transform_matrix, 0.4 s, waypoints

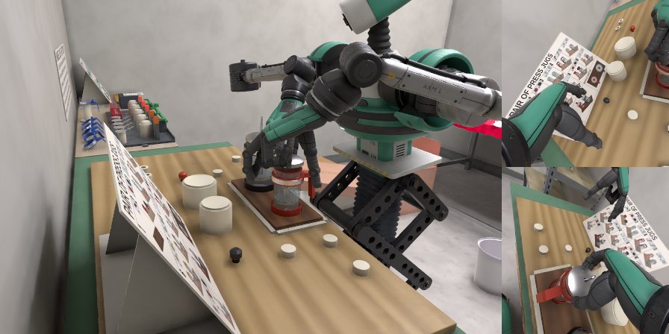R 384 116 175, 1 1 -100, 71 70 1, 65, tips 15 6 124, 24 86 125, 6 87 125, -10 43 56, -22 41 51. L 513 322 225, 1 0 -100, -76 65 -1, 96, tips 15 10 124, 24 -103 125, 6 -104 125, -10 -40 66, -21 -39 60. Base. Camera 799 831 466, -38 -85 -36, -92 40 1
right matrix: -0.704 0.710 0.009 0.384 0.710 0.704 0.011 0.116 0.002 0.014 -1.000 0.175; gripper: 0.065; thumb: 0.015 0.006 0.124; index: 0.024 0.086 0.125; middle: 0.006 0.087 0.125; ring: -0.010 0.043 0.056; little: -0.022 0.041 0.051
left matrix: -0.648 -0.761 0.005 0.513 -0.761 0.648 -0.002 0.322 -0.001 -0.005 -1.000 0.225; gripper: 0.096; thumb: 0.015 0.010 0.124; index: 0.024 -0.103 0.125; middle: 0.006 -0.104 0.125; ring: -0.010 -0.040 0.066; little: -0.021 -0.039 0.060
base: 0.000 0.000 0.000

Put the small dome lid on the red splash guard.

right matrix: -0.704 0.710 0.010 0.384 0.710 0.704 0.010 0.116 0.001 0.014 -1.000 0.164; gripper: 0.051; thumb: 0.016 0.016 0.124; index: 0.024 0.081 0.125; middle: 0.006 0.082 0.125; ring: -0.011 0.043 0.056
left ring: -0.010 -0.040 0.065
